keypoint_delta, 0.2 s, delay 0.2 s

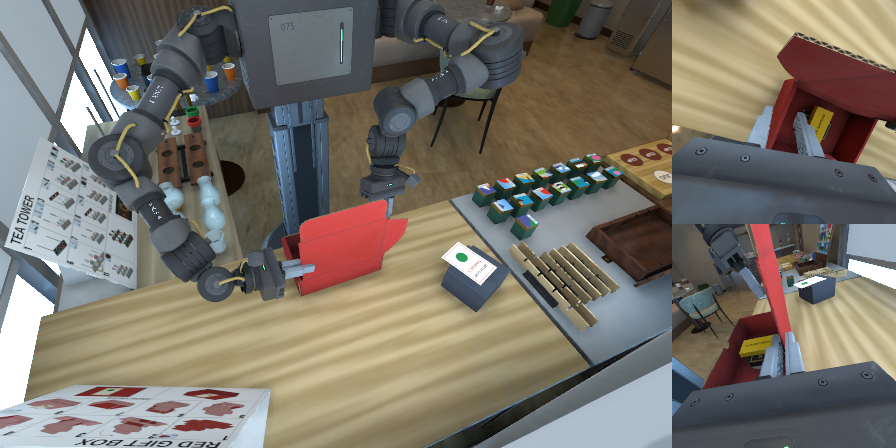R -61 663 465, 90 21 38, 39 0 -92, 6. L 118 656 604, -1 93 -35, -83 -21 -51, 32. Base. Camera 787, 0 74 67, 100 -1 0

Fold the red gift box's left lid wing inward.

R500503500503502494498502504 L580475503431479522374488517 B500500500
